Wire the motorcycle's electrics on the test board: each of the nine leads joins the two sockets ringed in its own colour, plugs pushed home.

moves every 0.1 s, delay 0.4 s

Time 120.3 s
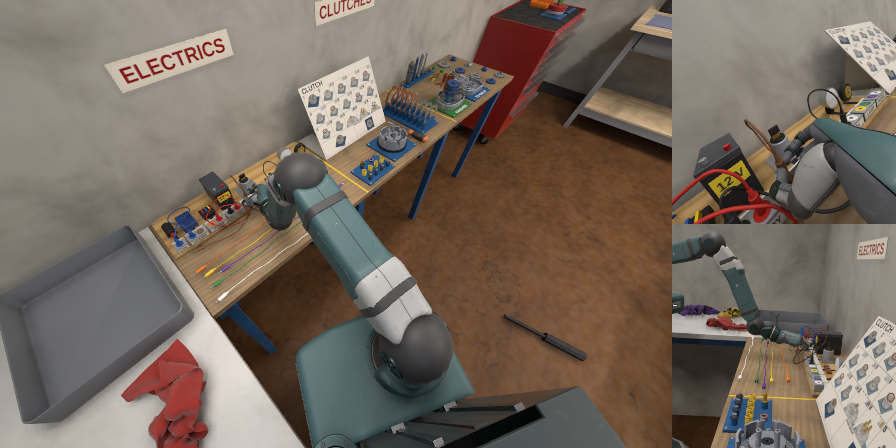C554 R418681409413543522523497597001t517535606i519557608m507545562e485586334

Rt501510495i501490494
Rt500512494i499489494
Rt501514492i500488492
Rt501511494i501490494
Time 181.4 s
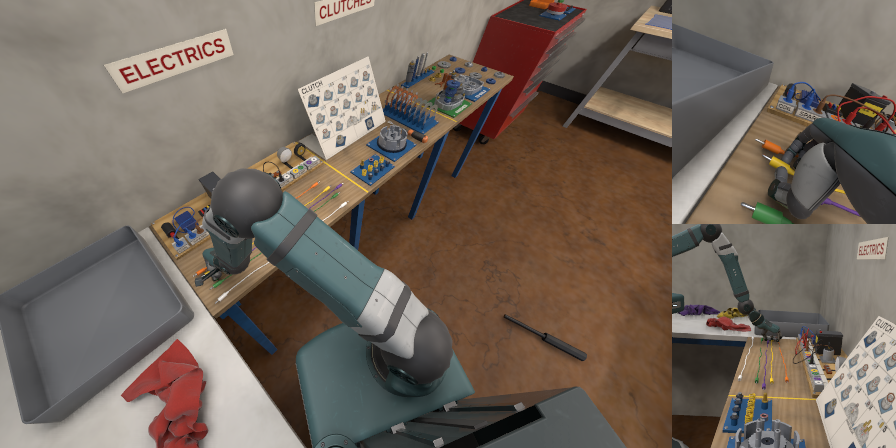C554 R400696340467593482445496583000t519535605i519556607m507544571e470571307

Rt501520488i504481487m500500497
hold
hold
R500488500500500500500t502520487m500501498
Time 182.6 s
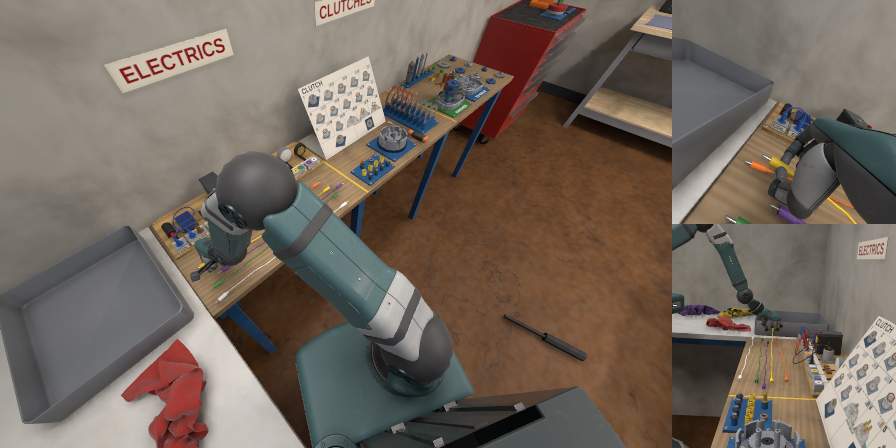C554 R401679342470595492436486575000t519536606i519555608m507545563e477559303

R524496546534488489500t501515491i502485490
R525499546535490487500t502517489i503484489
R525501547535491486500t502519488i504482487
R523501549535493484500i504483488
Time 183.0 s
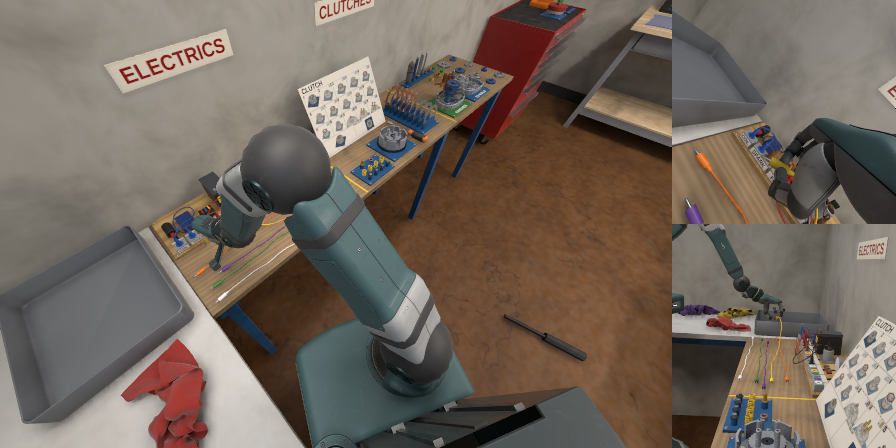C554 R409663357478593530417466544000t518535607i520555608m507545562e487550302

R521502552534495483500i504482487
R514504555531497484500t502521487i505481486
R507506556527499486500
R500507550519500489500
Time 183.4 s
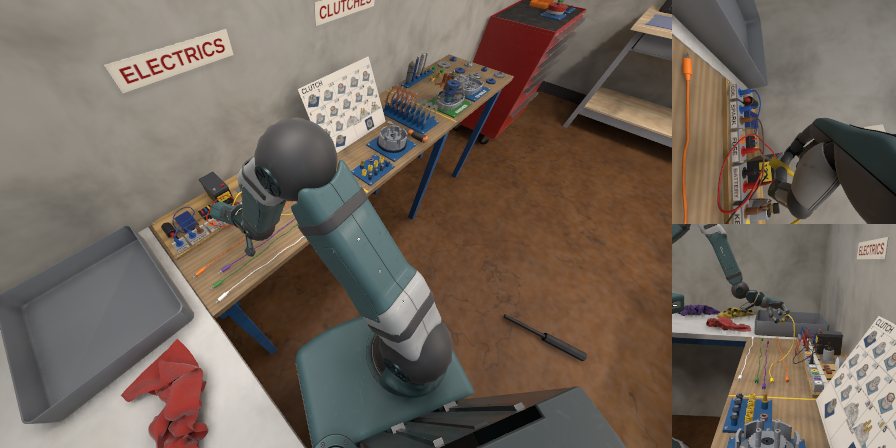C554 R420661378486570570405470512000t519535606i519555608m507545562e488554310

R495506541512501493500
R493504530
R493504521501501499500
R495502511
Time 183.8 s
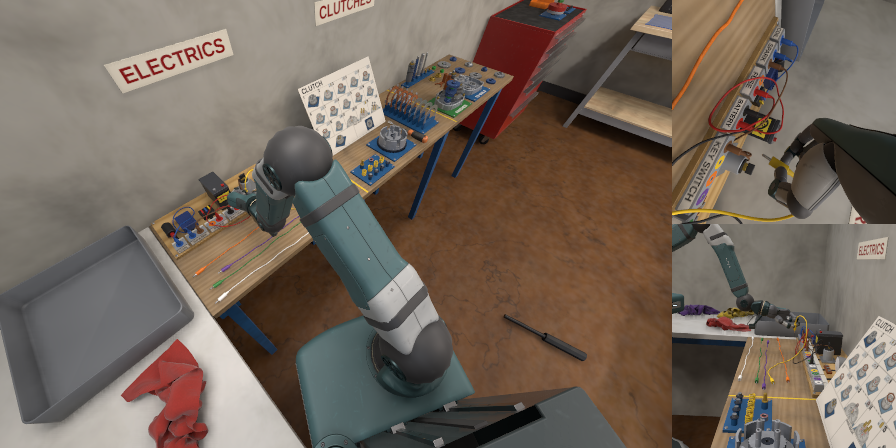C554 R427661402495534594400492498000t519536606i519555608m507545562e487565321

R498501504t501517490i504483489
Rt501513493i503487492m500500499
Rt500509495i502490494
hold
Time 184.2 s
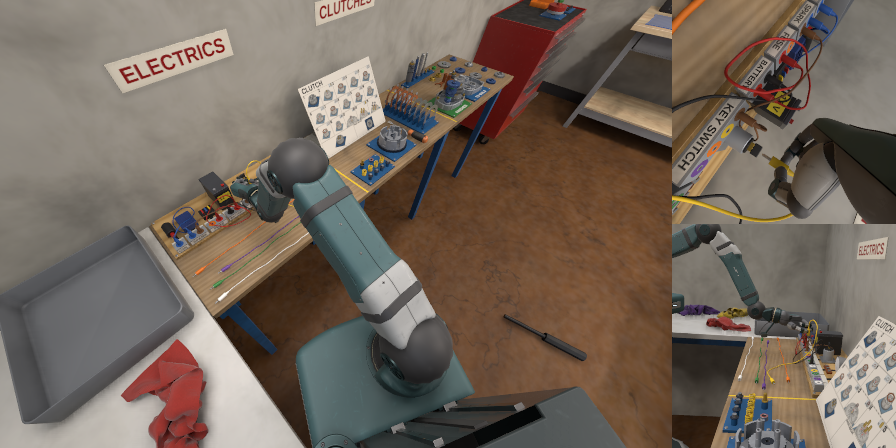C554 R425663416499524597400499499000t519536606i519555608m507545562e486574327

hold
hold
hold
hold
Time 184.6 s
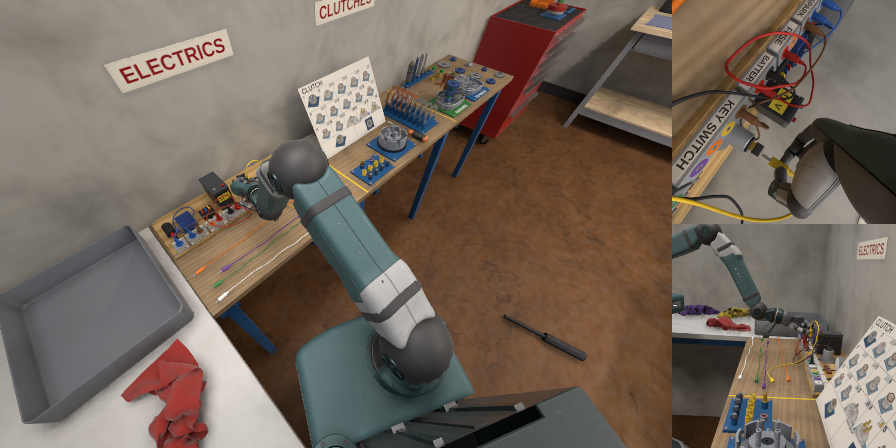C554 R424663417499524597400499499000t519535606i519555608m507545562e485574328

R500505499
R500512498499500500500
R500517498497500499500
R500520498496500499500
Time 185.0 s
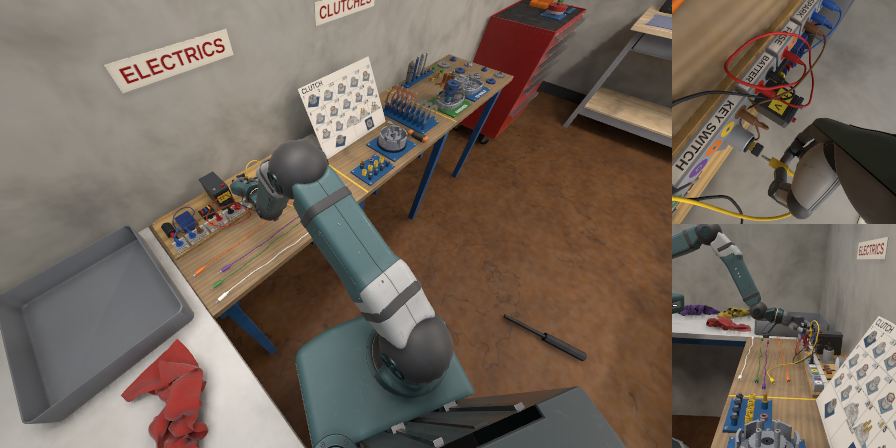C554 R424663417499524597400499499000t519535606i519555608m507545562e485574328

R500519498497500499500
R500517498497500499500
R500514499
R500510500499500500500
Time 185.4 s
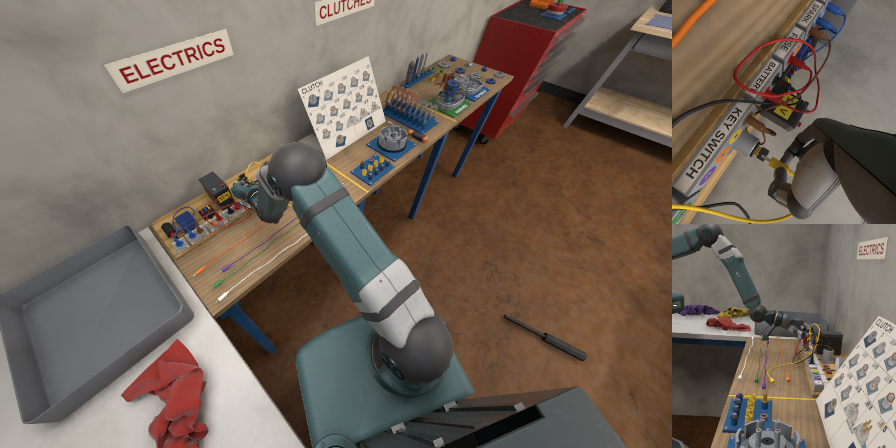C554 R424668416499526596400499499000t519535606i519555608m507545562e485577329

R500506500
Rt501512493i503488492m500500501
Rt500512494i502488493
Rt500510495i502490494
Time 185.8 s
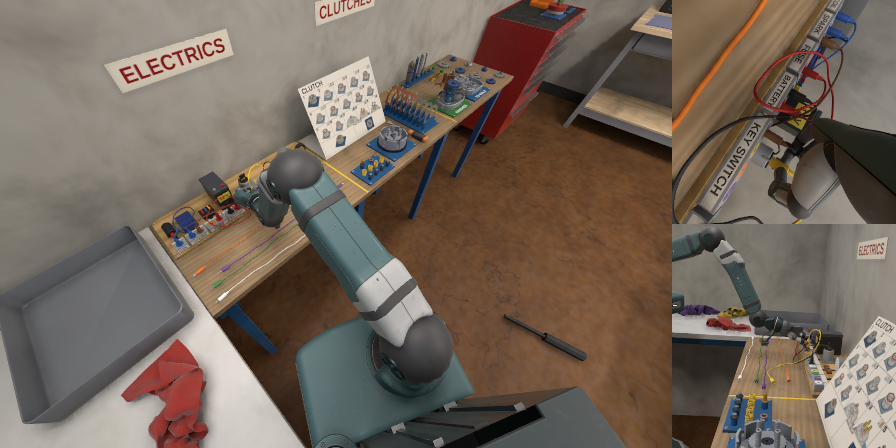C554 R424675416499530595400500499000t519535606i519555608m507545562e483581330

hold
hold
hold
hold
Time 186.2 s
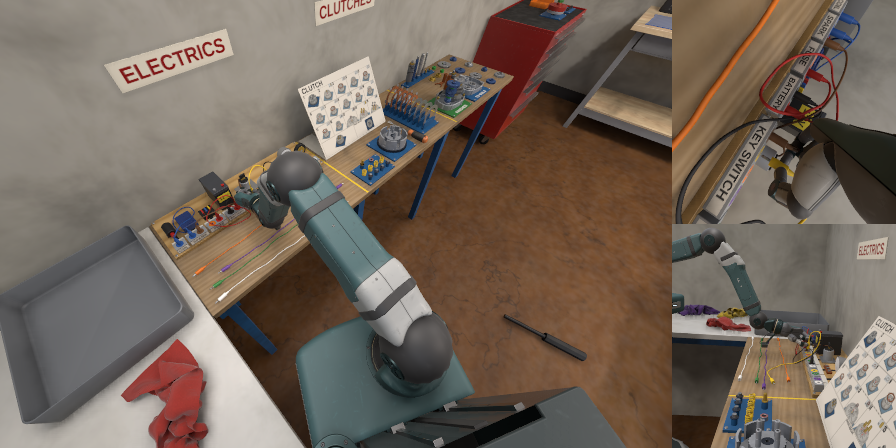C554 R424677416499531595400500499000t519535606i519555608m507545562e483582331

hold
hold
hold
hold
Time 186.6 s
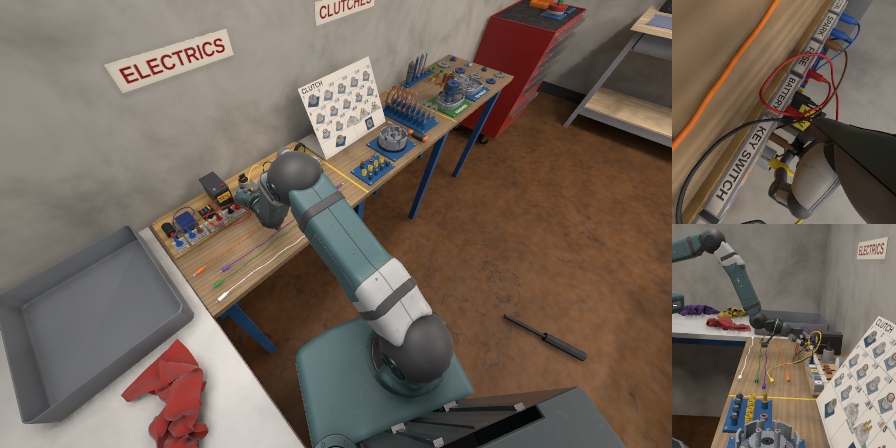C554 R424677416499531595400501499000t518535607i519555608m507545562e483582330

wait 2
R500500499500500502500
R500501499501500503500
R500504499
R500506499499500501500
R501506500492501500500
R501504500487503500500t501513493i503488492
R501504500490502499500t501515492i503486491
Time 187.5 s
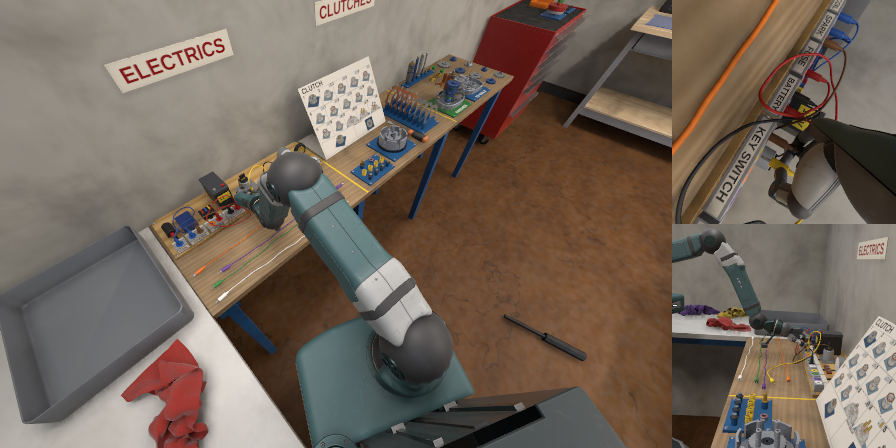C554 R424677416499530595400498499000t518535607i519555608m507545562e483583331

R500505500t502517490i504484489
R500506499t502519489i504482488
R501506499499500500500t502520487i504481486
Rt503521486i505480485
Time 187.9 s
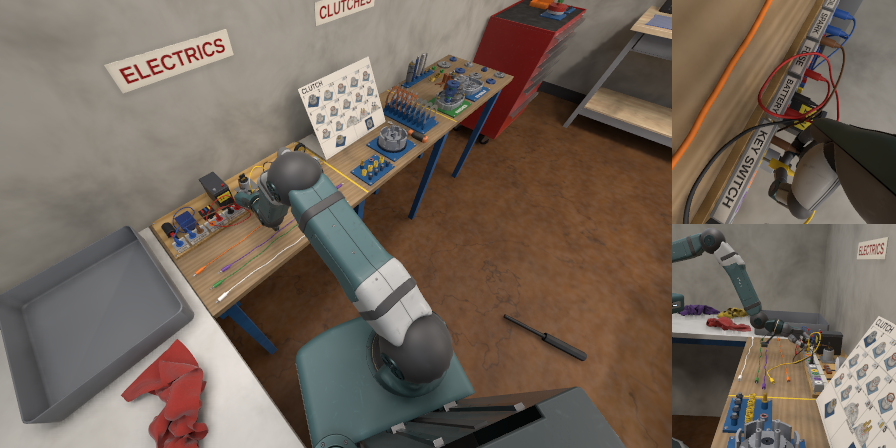C554 R424679416501539592400497502000t518535607i519555608m507546563e483582331

Ri505479485
hold
hold
hold
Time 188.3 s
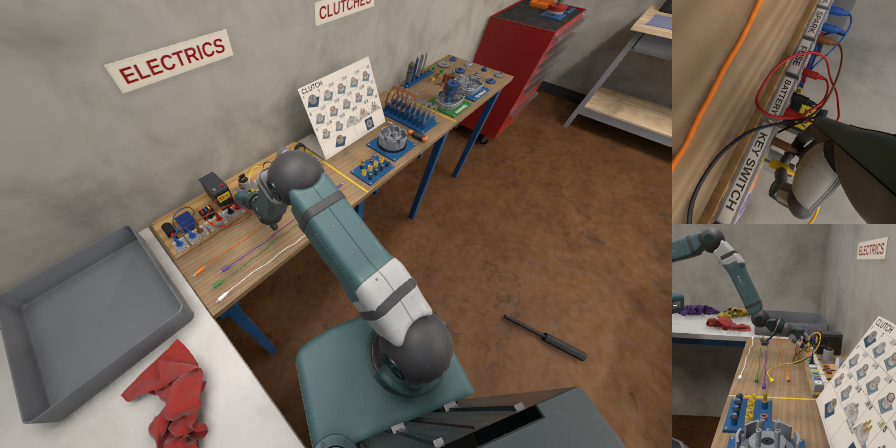C554 R424679416501542591400497503000t518535607i519555609m507546563e483581331

hold
hold
R500500500500500500500
hold
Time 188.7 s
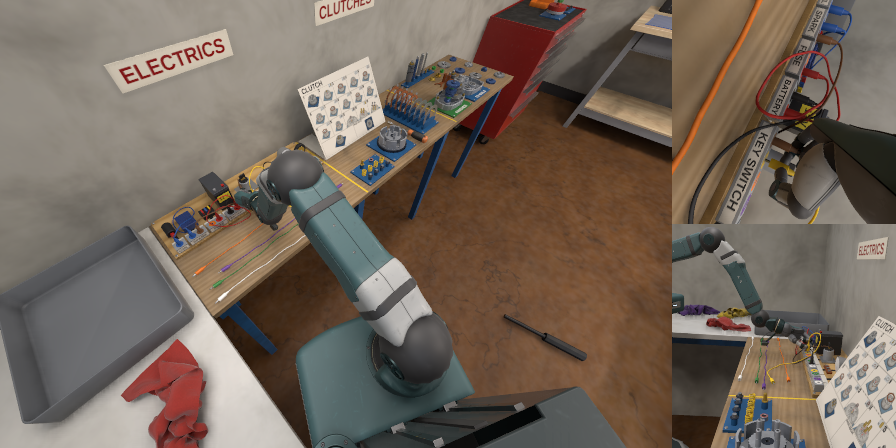C554 R424680416501543590400497503000t518535607i519555609m507546563e483581331

Rt503522485i505479484
hold
R500500500
hold
hold
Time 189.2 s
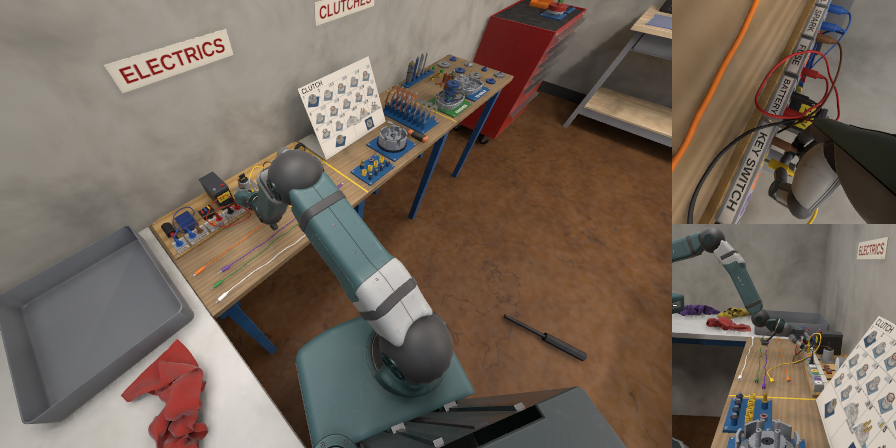C554 R424679416501543590400497503000t518535607i519555609m507545563e483581330

hold
hold
Rt502519488i504483487m500499501
Rt501509495i502494494m499498506
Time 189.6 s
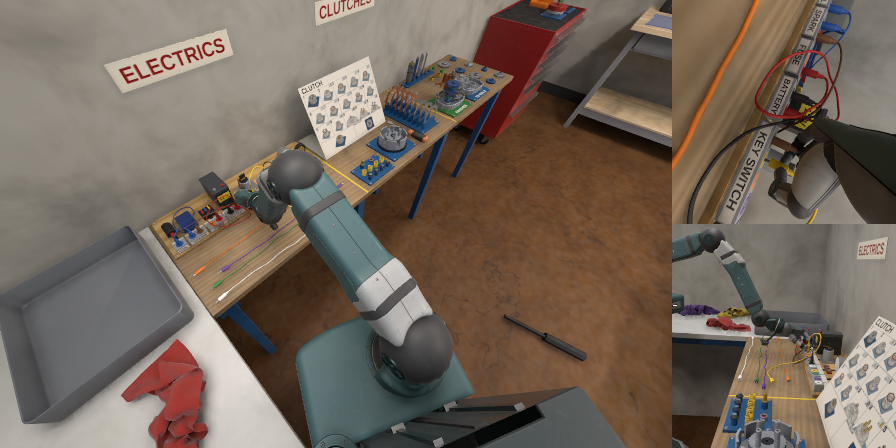C554 R424679416501543590400497503000t518535607i519555609m507545563e483581330

Rt500499499i500505498m499499507
Rt499495501i499508499
Rt499494501i498508499m500501508
Rt499495500i498507500m500500509
Rt500499499i499503500m500500508
Ri500499500m500501505
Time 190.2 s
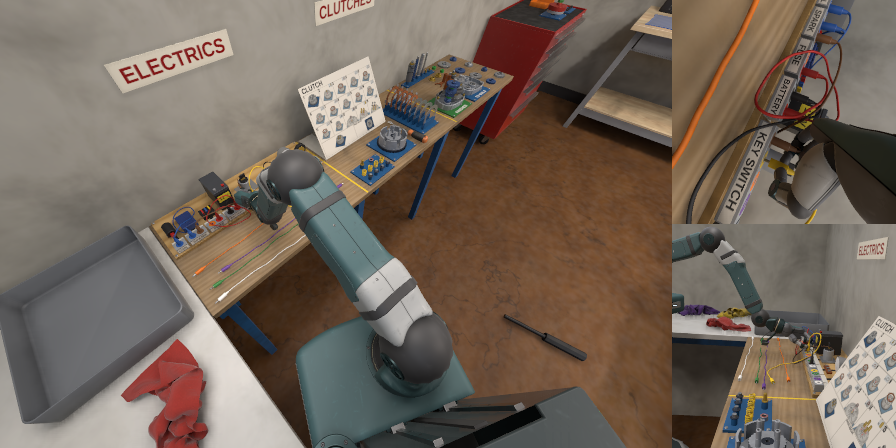C554 R424679416501543590400497503000t518535607i519557608m506544567e483581330

R501498501
R501496502500500499500i500498500m500500502
R501492503494502502500m500500501
R502489503486506507500m500500498
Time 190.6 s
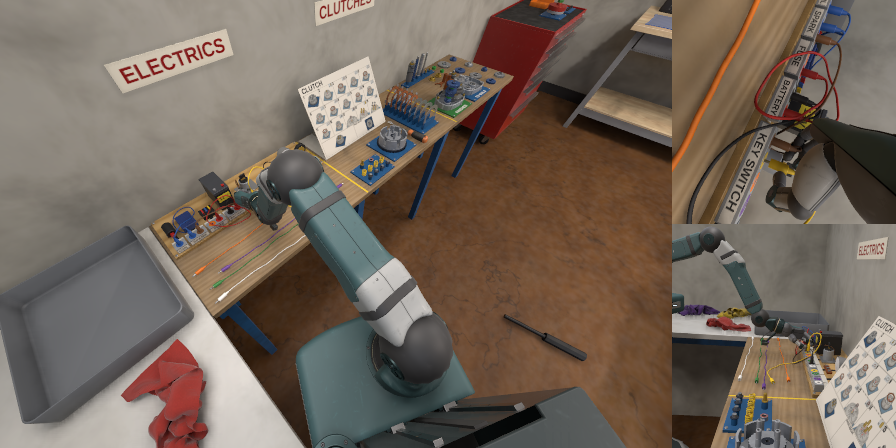C554 R424679416501543590400497503010t517530607i517565608m506543576e483581330

R502491503481510512500m500500496
R501497502477512514500
R500500502476514514500
R500500501476515513500m500500498
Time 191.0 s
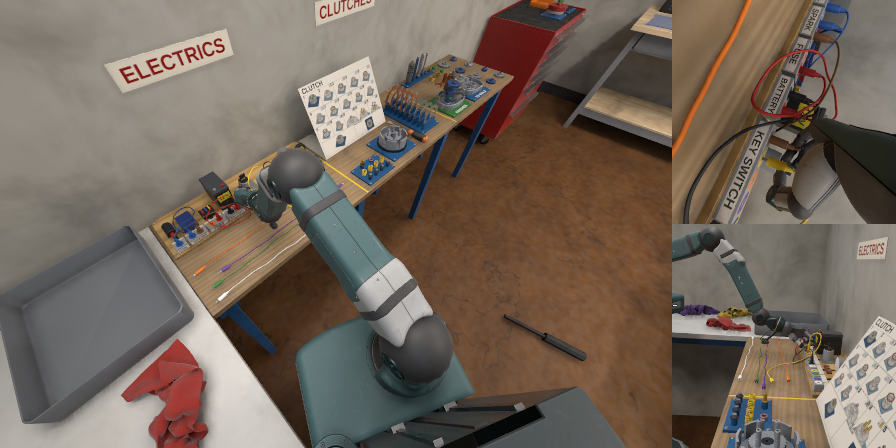C554 R424678416502546589400496504008t518531606i518563608m506544579e484579330

R501500500476516513500
R501501501477517513500
R500502501478517513500m500499500
R500502500479518512500
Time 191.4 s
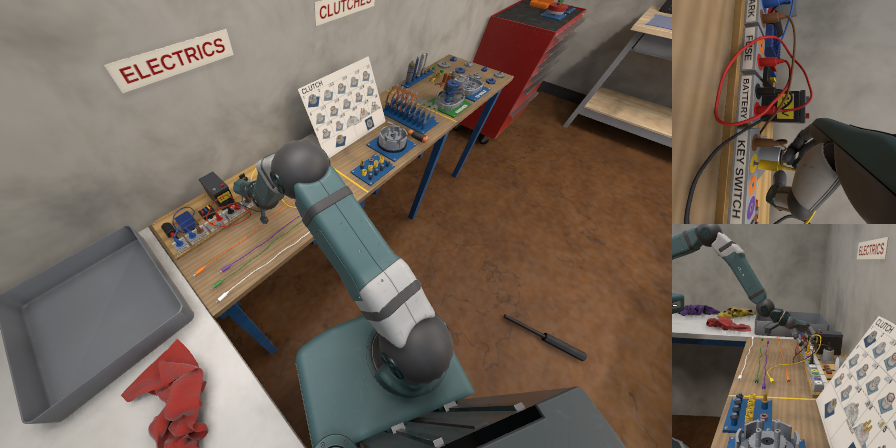C554 R424677416504572569405481525008t518531606i518563608m506544575e486575329

R500502500481517510500
R501502500483516509500
R501502500487513507500m499500501
R500502501490510505500
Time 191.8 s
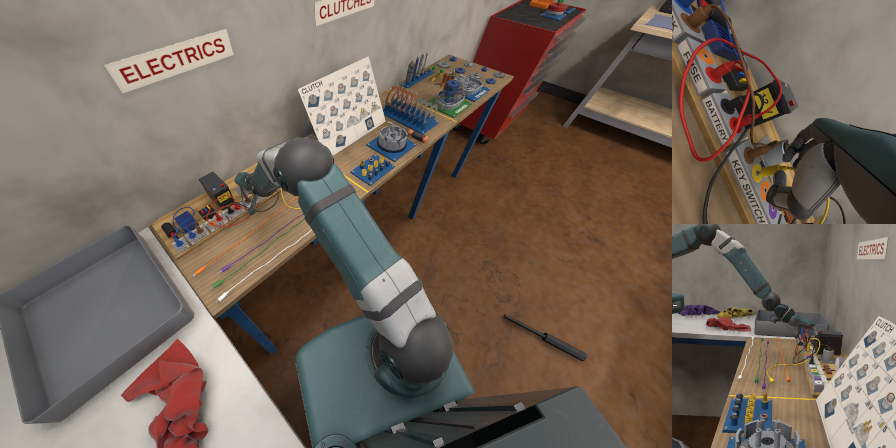C554 R425678416501592540420477555008t518531606i518563608m506544573e488575330

R500502501494506503500
hold
Rm500500502
hold
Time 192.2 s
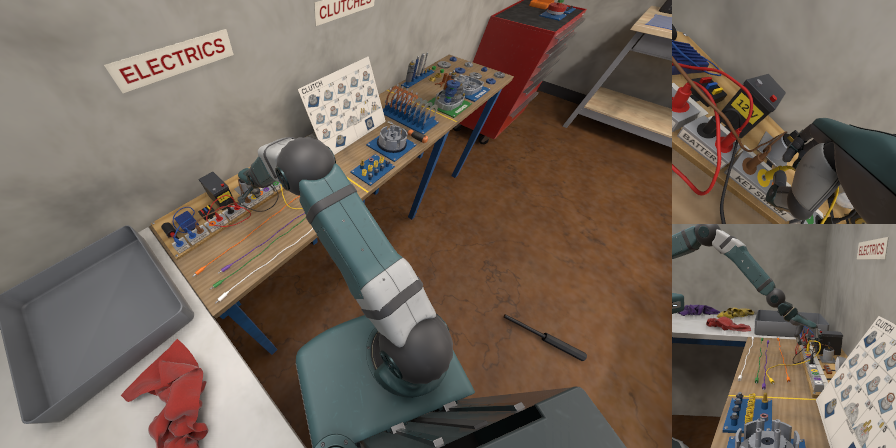C554 R424678415494599516438484577008t518531606i518563608m506543573e488575331

hold
hold
hold
hold
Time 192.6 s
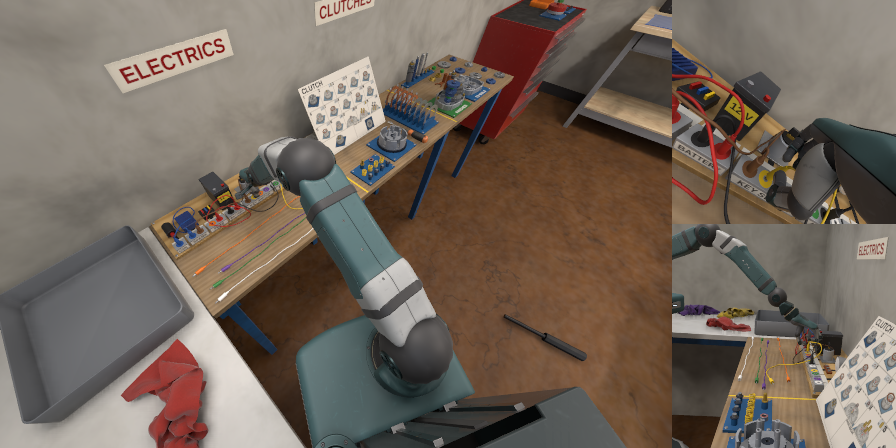C554 R424678415492599511443487581008t518531606i518563608m506543573e488576331

Rm501501502
hold
hold
R502502500t500505500i501495500m500500501
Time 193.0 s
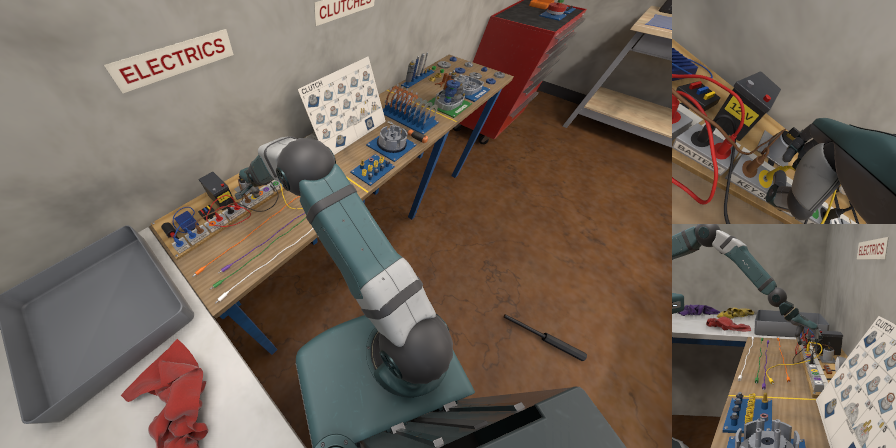C554 R424678415492599511443486581007t518531606i518563608m506543574e488576331

R503503500500500500500m499500500
R503502500
Ri500495500
Rt500501500i500495500
